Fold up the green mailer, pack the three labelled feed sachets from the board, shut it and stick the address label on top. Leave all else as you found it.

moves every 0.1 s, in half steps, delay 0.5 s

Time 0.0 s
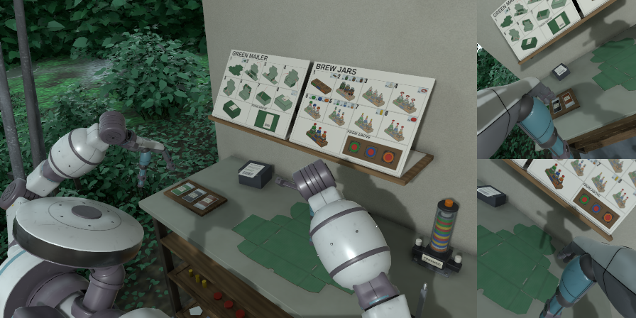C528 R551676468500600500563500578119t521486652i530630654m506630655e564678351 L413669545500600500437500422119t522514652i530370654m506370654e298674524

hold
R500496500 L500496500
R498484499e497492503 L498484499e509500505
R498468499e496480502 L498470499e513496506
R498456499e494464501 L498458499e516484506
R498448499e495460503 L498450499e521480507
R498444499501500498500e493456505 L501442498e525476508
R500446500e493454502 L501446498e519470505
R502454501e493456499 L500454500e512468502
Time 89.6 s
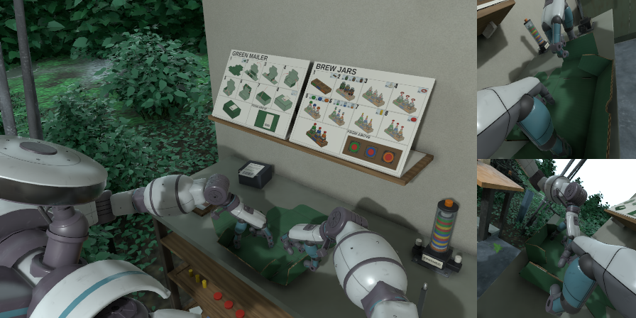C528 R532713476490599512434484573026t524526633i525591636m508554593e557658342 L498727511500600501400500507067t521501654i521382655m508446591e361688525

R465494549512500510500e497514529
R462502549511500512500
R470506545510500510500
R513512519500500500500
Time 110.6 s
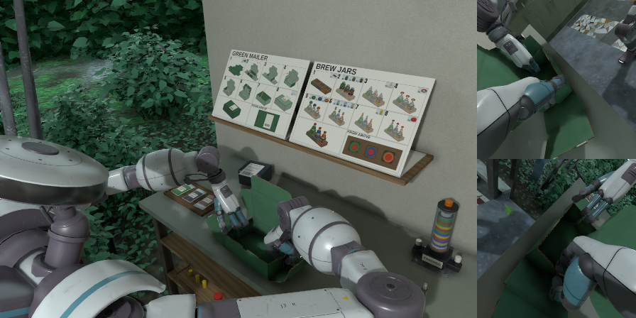C528 R525727487533594495436526572000t525543633i529565635m509557578e557648367 L474716535494595532434473570000t583382599i532401629m507395637e354672532

R500504500t500499500i500501500 Li502496502
hold
Rt500499500i500502500 Li502497502
R502504501i500502500 Li502497502
Rt501496500i500505500m500500501
Rt500492500i498512500m500500503
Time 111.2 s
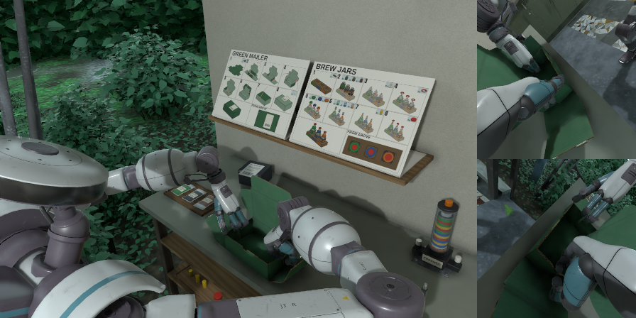C528 R525727487532594495436526572000t525542634i529565635m509557578e557648367 L474716535494595531434473570000t583382599i532400629m507395637e354672532

Rt500488500i498514500m500499509
Rt499492501i497511500m500497511
Rt499498499m500499510
Rt500502499m500500506 Lm499498501
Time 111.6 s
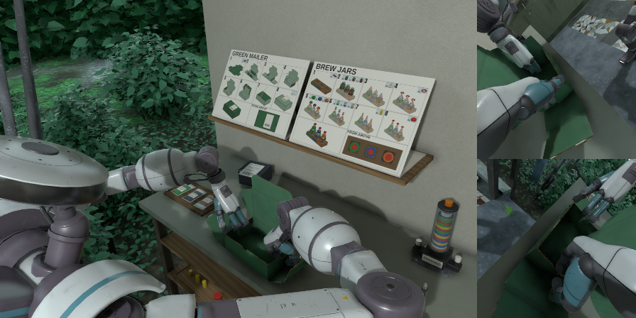C528 R525728487532594494436526572001t525541634i529567635m509557578e557648367 L474716535494595531433473570000t583382599i533399630m507395637e354672532

Rt500503499m500500503
R502500501t500503500
hold
R502498501t500501500 Li502498501
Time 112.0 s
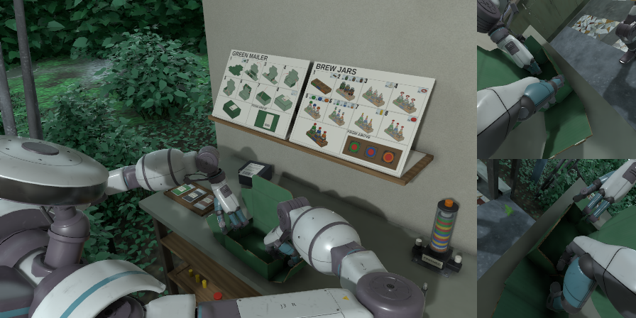C528 R525728487532594494436526572018t524530634i526582635m509554588e557648367 L474716535495595531433473570000t583382599i533399630m507395637e354672532

R500488503502500501500
R501468506503500505500e502486491 Lm500498501
R502450507505502509500e503480487
R504442508507502511500e503480487
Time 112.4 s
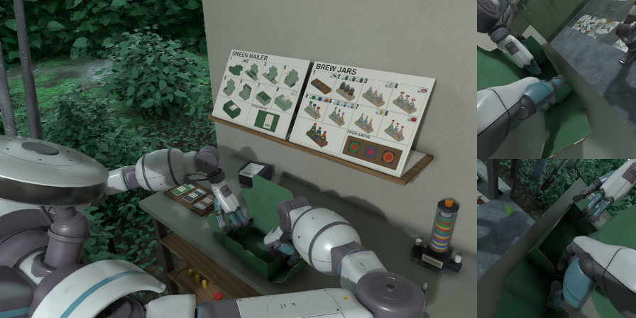C528 R525728487532594494436526572015t524533633i526583635m509554593e557648367 L474716535495595531433473570000t583382599i533399630m506395637e353672532

R500442503507502514500
R493434496509502518500 Li501498501
R485424490512502520500
R480420483513500521500e504488451
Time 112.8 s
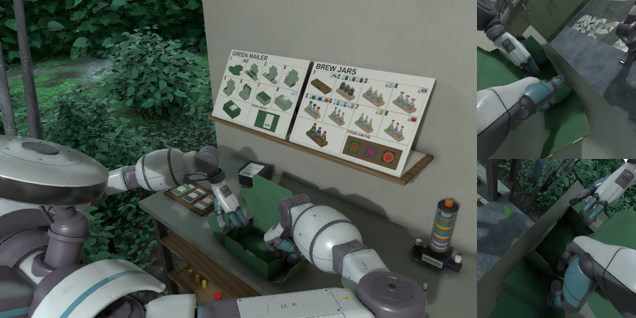C528 R525721488529596496435523573014t524534633i526583635m509554593e558646366 L474716535495595531433473570000t583382599i534399630m507395637e353671531

R483432483512500520500e503488456
R492464491
hold
Li501498500
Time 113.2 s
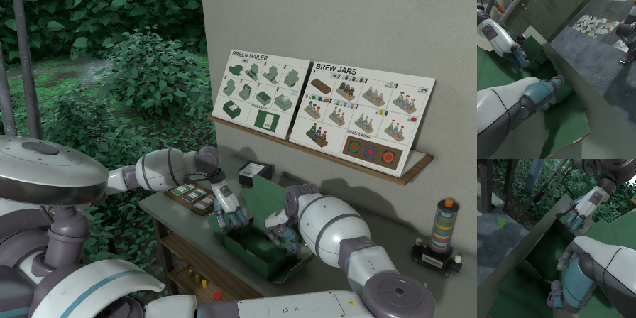C528 R523710488520598501435513575014t524534633i526583635m509554593e558644362 L474716535495595531433474570000t583382599i534399630m507395637e353672532

hold
Lm500498501
Li501499501
R500500500
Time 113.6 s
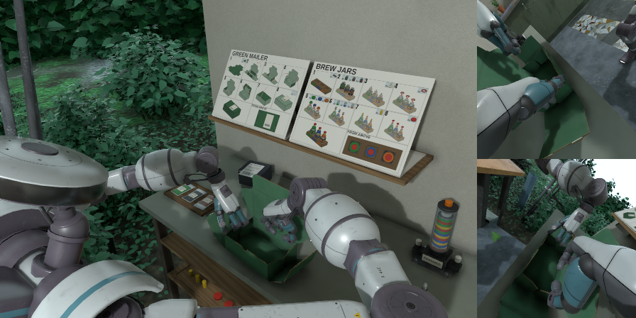C528 R520698485510599508434501575014t524534633i526583635m509554593e559642354 L474716535495595531433473569000t583382599i533399630m507395637e353672532

R500498500
hold
hold
hold
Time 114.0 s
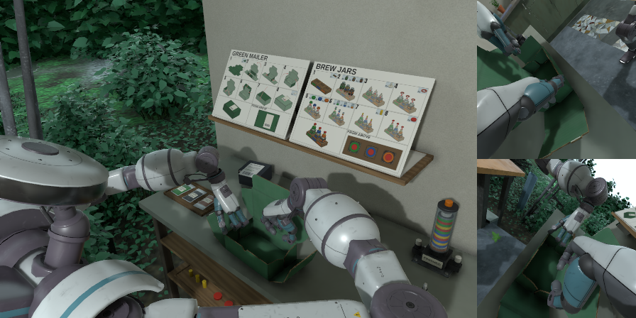C528 R520699485510599508434501575014t524534633i526583635m509554593e559642354 L474716535495595531433473570000t583382599i533399629m507395637e353672532

Rt500499501i500501502 Li500499502m500498502
Rt501494508i498510511
Rt500477518i496526518 L499516504
Rt501463518i496536515
Rt500464510i499529506 Li501499501
Rt498477501i501519499 Lm501499501
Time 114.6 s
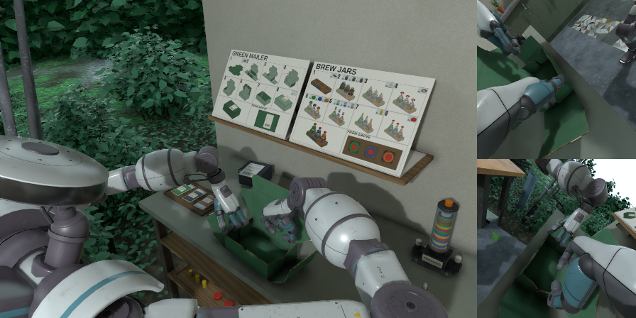C528 R520698485510599508434501575014t524534633i526583635m509554593e559642354 L474716535495595531433473570000t583382599i533399629m507395637e353672532

Rt497490498i501508498
Rt497495499i500504499 Lm500499500
hold
hold
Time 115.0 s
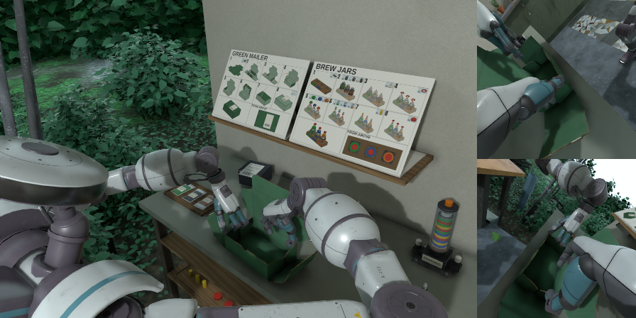C528 R519698485510599508434501575051t525511651i521611654m509554593e559642354 L474716535495595531434473570000t583382599i533399630m507394638e354672532

R532502467504500508500t500503501i500499500
R565502431506500518500t500506502i500496501
R586504408508500522500t500509501i500493501e492518381 L499516502m500499501
R585508410508500522500t500510500i500491501e487514393
